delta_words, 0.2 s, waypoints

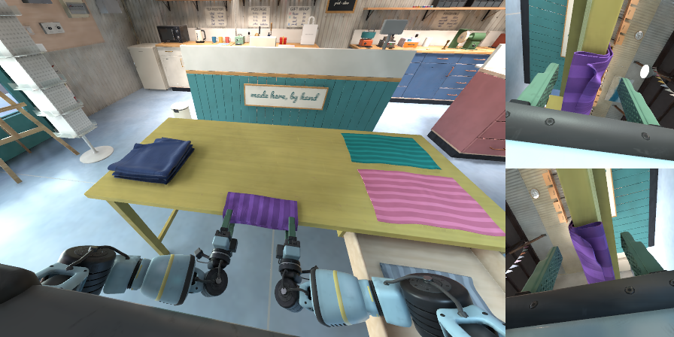R 137 582 311, 15 -3 99, 0 100 3, 78. L -84 581 342, 16 -4 99, -3 -100 -3, 78. Base. Head 9 43. Camera 1368, 0 68 73, 100 0 0

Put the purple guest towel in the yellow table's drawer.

R right 1 up 5 away 14 tipaway 0 L right 3 up 5 away 13 tipaway 0 B500500500
